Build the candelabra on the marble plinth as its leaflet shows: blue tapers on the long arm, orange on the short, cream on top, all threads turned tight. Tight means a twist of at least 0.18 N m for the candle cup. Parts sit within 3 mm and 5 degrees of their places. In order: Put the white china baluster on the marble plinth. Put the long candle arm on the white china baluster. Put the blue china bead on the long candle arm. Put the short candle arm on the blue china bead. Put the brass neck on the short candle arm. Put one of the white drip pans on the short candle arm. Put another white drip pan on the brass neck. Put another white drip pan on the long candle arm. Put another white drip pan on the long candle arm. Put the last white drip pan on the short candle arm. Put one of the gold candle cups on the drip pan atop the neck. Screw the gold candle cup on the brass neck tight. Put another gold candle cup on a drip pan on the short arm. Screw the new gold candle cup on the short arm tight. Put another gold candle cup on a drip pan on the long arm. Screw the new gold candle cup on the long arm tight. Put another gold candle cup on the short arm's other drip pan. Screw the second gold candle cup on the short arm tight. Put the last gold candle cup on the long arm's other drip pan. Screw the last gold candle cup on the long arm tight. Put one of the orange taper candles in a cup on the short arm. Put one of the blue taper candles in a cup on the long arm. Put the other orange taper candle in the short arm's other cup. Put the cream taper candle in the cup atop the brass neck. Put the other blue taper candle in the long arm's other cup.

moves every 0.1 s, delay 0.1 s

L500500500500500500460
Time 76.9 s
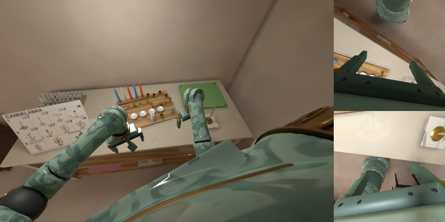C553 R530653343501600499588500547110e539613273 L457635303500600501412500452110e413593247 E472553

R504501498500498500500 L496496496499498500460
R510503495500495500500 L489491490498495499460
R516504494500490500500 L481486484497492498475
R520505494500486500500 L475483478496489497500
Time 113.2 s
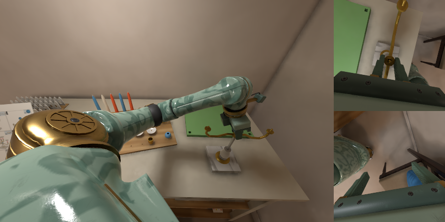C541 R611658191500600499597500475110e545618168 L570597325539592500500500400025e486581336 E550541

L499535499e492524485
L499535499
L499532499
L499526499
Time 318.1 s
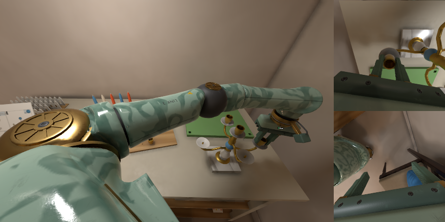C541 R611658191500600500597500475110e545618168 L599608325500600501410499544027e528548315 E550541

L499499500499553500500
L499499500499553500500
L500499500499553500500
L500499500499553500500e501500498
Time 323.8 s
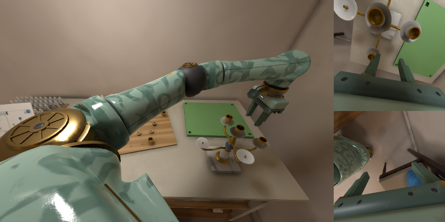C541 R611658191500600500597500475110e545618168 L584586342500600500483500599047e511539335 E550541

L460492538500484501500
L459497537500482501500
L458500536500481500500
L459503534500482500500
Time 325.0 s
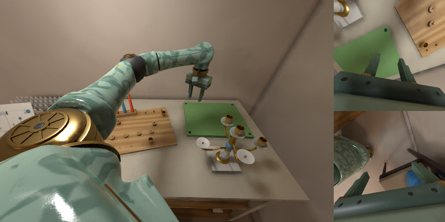C541 R611658191500600500597500475110e545618168 L532594383499600500416499554047e465542352 E550541

L458525524500482500500
L458528522500483500500
L459529521500485500500
L461530519501486500500
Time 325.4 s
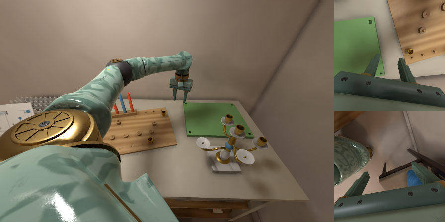C541 R611658191500600500597500475110e545618168 L516604392500600500406500533047e456546352 E550541

L463531516501487500500
L468529513500489500500e486505497
L474525511500491500500
L482520507501493500500
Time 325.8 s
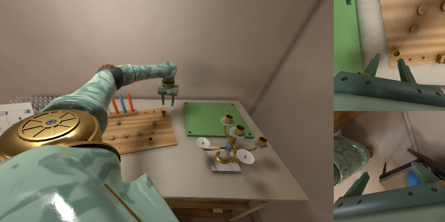C541 R611658191500600500597500475110e545618168 L500618400500600500401500514047e449549351 E550541

L487516504501495500500
L493509502
L498502500500499500500
hold
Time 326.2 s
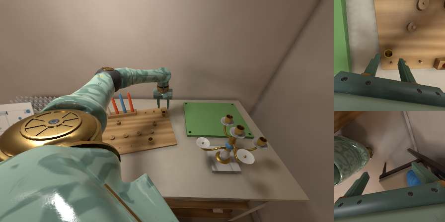C541 R611658191500600499597500475110e545618168 L494625402500600500400500507047e447551350 E550541

hold
L500500500
hold
L500504500
L501512500
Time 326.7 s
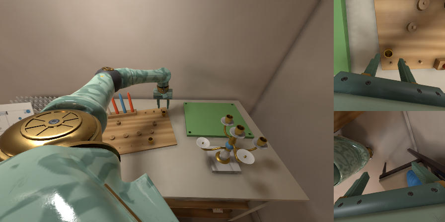C541 R611658191500600499597500475110e545618168 L494625402500600500400500506047e447551350 E550541

L501519501500501500500
L501523502
L501522501
L500519500
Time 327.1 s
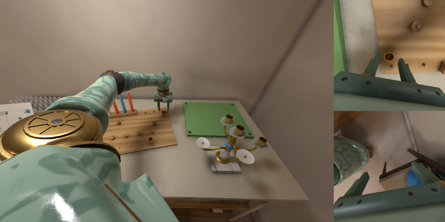C541 R611658191500600499597500475110e545618168 L495634402500600500400500507047e451556350 E550541

L500512499
hold
hold
hold
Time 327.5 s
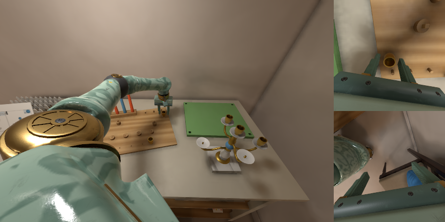C541 R611658191500600499597500475110e545618168 L495638402500600500400500507047e452558350 E550541

L499500500500500500471
hold
hold
hold
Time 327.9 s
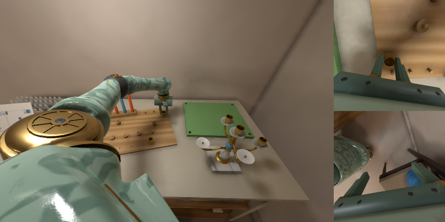C541 R611658191500600499597500475110e545618168 L495638402500600500400500507028e452558350 E550541

L500494499
L501486498
L504479491
L509477479
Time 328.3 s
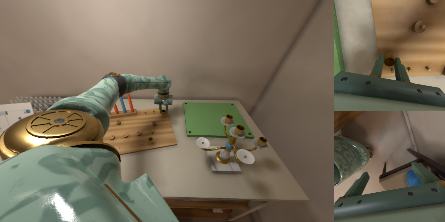C541 R611658191500600499597500475110e545618168 L495634402500600500400500507028e451556350 E550541

L514477470
L518475464
L522474463
L525475463
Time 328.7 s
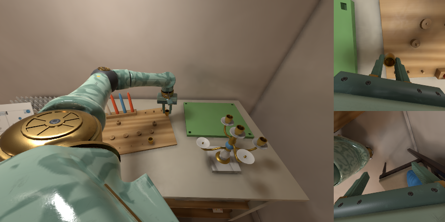C541 R611658191500600499597500475110e545618168 L502624389500600501400500507028e444551350 E550541

L526476464499498500500
L527477466499496500500e510490503
L526480470499495500500
L524483475500495501500
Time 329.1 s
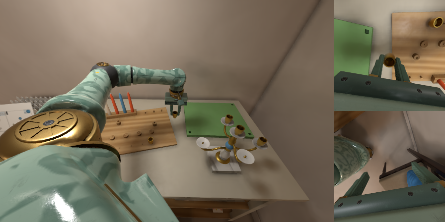C541 R611658191500600499597500475110e545618168 L515613373500600500400500502028e447547351 E550541

L520486480500495500500
L516489485499496500500
L511493490
L505497496500499500500
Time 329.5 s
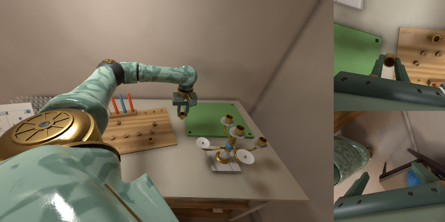C541 R611658191500600499597500475110e545618168 L521609366500600500400499497028e451545351 E550541

hold
hold
B500500499
B496503496
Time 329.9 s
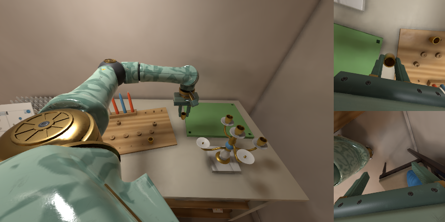C541 R611658191500600499597500475110e545618168 L522608366500600500400500496028e452545352 E550541

B489508489
B481514481
B473519475
B467523469
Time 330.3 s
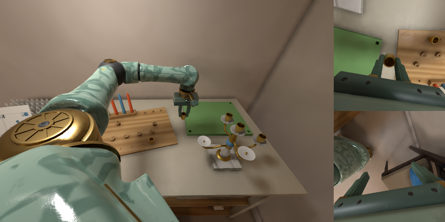C541 R611658191500600499597500475110e544618168 L522608366499600500400499496028e451545351 E550541

L499499499 B464526464
B461528462
B460529461
B460529462
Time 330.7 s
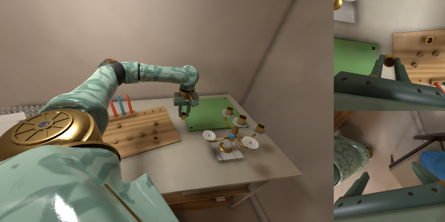C541 R611658191500600500597500475110e545618168 L522608366500600500400500496028e452545352 E550541

B463527464
B467524468
B473519474
B480514481
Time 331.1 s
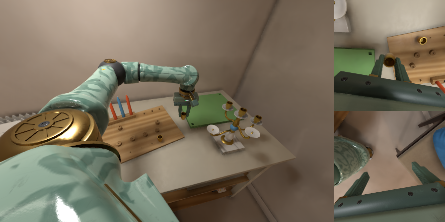C541 R612658191500600500597500475110e545618168 L522608366500600500400500496028e452545352 E550541

B488509489
hold
hold
hold
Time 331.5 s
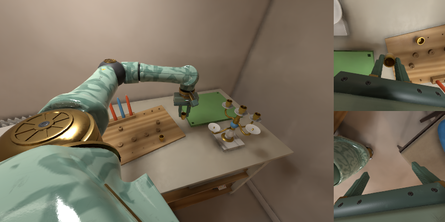C541 R611658191500600500597500475110e545618168 L522608366500600500400500496028e452545352 E550541

hold
hold
hold
hold
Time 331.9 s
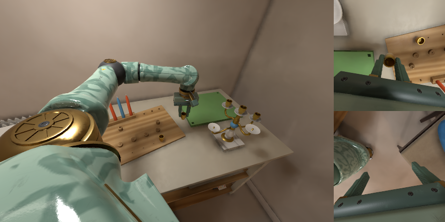C541 R611658191500600499597500475110e545618168 L522608366500600500400500496028e452545352 E550541

L508495494
L517490487
L526485481
L532482477
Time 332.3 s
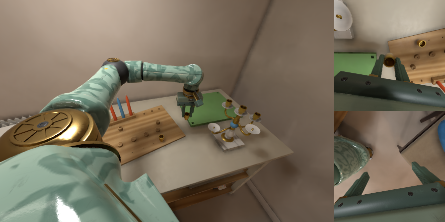C541 R611658191500600499597500475110e545618168 L529605361500600500400500496028e457544352 E550541

L538479475500497500500
L542479475500493500500
L545480476500490500500
L547481478500488499500
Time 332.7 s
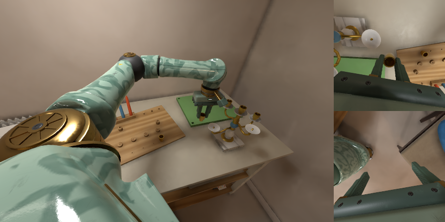C541 R611658191500600499597500475110e545618168 L547596351499600500401499487028e475539351 E550541

L549483482500487499500
L550485485500486499500
L551488488501487499500
L550490491501490499500
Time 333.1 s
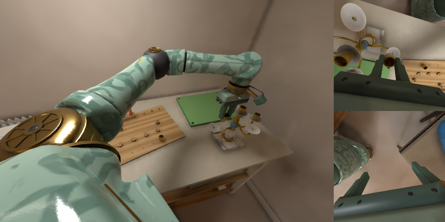C541 R611658191500600499597500475110e545618168 L566590344499600499405499469028e491535346 E550541

L545494495500492499500
L538497499500495499500
L529500501501498499500
L521502501
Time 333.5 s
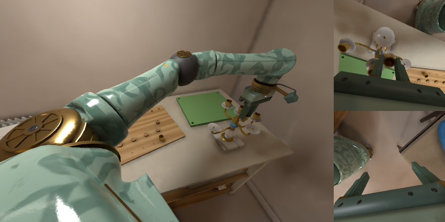C541 R611658191500600499597500475110e545618168 L584588343499600499408499460028e511534334 E550541

L511502501
hold
hold
hold
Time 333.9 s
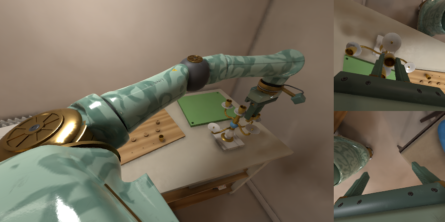C541 R611658191500600499597500475110e545618168 L588589343500600500408500460028e517535329 E550541

hold
hold
hold
L499500500
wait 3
L503500491
L507501483500499500500
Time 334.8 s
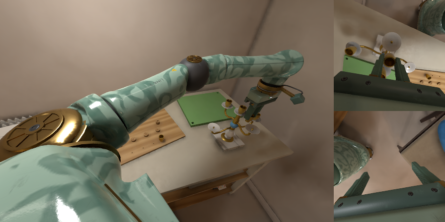C541 R611658191500600499597500475110e545618168 L588589343500600500408500460028e517535329 E550541

L508502482
L506503486
L504504491
L502503495
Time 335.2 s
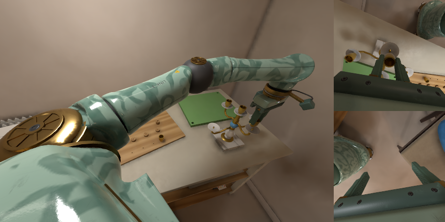C541 R611658191500600499597500475110e545618168 L591590336500600500409500459028e520536326 E550541

L500501498
hold
hold
hold
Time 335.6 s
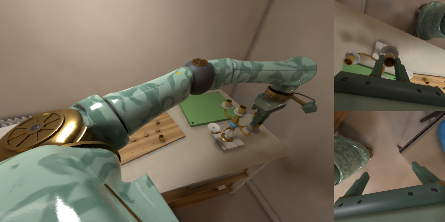C541 R611658191500600499597500475110e545618168 L592591335500600500409500459028e520536326 E550541

L500501500
L500503501
L500505501
L500506500
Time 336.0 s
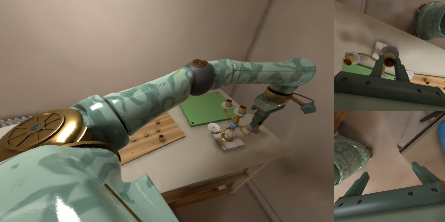C541 R611658191500600499597500475110e545618168 L592592335500600500409500459028e520537326 E550541

L499507500
L499506500
hold
hold
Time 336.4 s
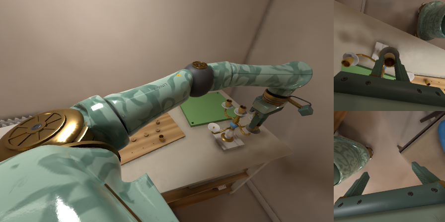C541 R611658191500600500597500475110e545618168 L592594336500600500409500459028e520538326 E550541

L500502500500523500500
L499502500500547500500
L499503500500555500500
L499503500500556500500
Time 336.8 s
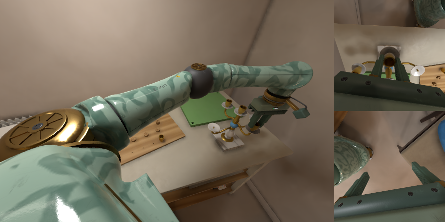C541 R611658191500600500597500475110e545618168 L592594335500600500401500512028e520540326 E550541

L499503500499556500500
L499503500499556500500
L498503500500556500500
L498503500499557500500e499505501
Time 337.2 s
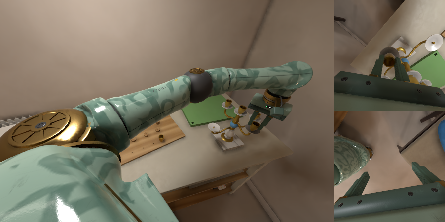C541 R611658191500600500597500475110e545618168 L592594335500600500434500575028e520543326 E550541

L498503501499557500500
L498503501499556500500
L498503501499556500500
L498503501499556500500
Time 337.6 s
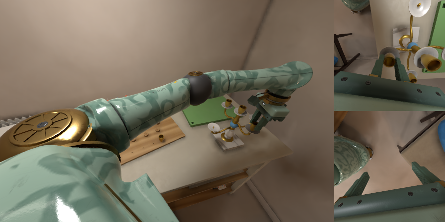C541 R611658191500600500597500475110e545618168 L592594335500600500522500597028e520545326 E550541

L498503501499556500500
L498503502499556500500
L498503502499556500500
L498503502500556500500
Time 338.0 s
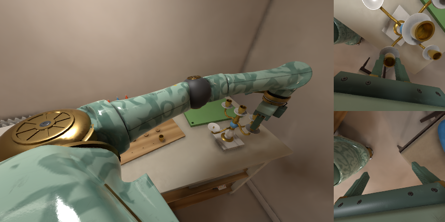C541 R611658191500600500597500475110e545618168 L592594335501600500582499558028e521548325 E550541

L499503502500556501500
L499503502500556501500e502502497
L499503502500556500500
L499503502500556500500
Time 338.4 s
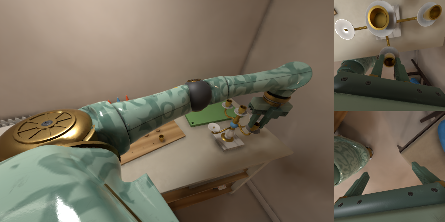C541 R611658191500600500597500475110e545618168 L592594335500600500595500468027e521550324 E550541

L499503502500556500500
L500503502499556500500
L500503502499556500500
L500503502500553500500
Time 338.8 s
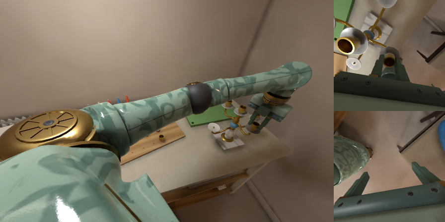C541 R611658191500600500597500475110e545618168 L592594336500600500540500408028e522552323 E550541

L500503502500533500500
L500503501500512500500
hold
hold
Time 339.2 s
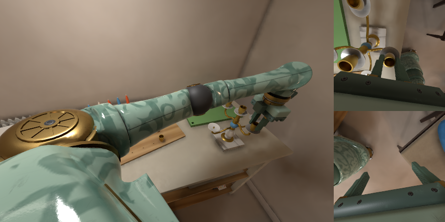C541 R611658191500600500597500475110e545618168 L592594335500600500511500401027e522552323 E550541

L500503501500500500511
hold
hold
hold
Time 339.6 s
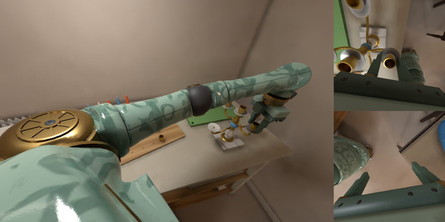C541 R611658191500600499597500475110e544618168 L592595335500600500511500401038e522552322 E550541

L499499500500488500500
L500499500500466500500
L500499500500450500500
L499499500500446500500e498494504
